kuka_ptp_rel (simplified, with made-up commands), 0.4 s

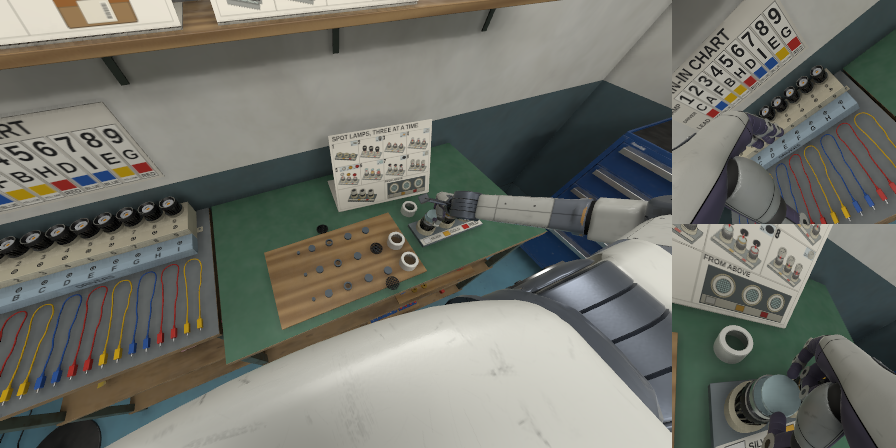R joints 0 82 -38 103 20 -45 93, 434 -533 109, 4 -2 -100, 79 -61 5, 25, tips 17 19 106, 16 74 108, 6 44 64, -10 41 58, -22 41 52. L joints -13 64 43 122 71 -90 13, 412 470 401, 0 0 -100, -100 0 0, 96, tips 15 12 123, 21 -106 124, 4 -106 125, -13 -107 122, -28 -104 102. Torso joints 846. Base. Head -22 55. Camera 117 -27 746, 53 -21 -82, -37 -93 0

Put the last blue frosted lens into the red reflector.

R: PTP_REL {A1 2.40, A2 -0.28, A3 1.57, A4 -14.66, A5 12.37, A6 3.85, A7 -4.80}
R: GRIP(9.7)
